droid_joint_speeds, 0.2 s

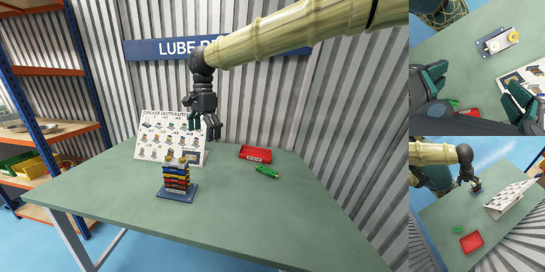R joints 157 19 49 101 -30 -80 109, 602 -11 254, -1 -1 -100, 85 53 -1, 112. Torso joints 408. Base. Camera 143 -3 435, 93 -2 -38, -3 -100 0

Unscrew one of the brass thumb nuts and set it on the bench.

[0.12, -0.57, -0.23, -0.17, 0.47, 0.30, 1.38, 0.00, 0.002, 0.000, 0.000, 0.00]
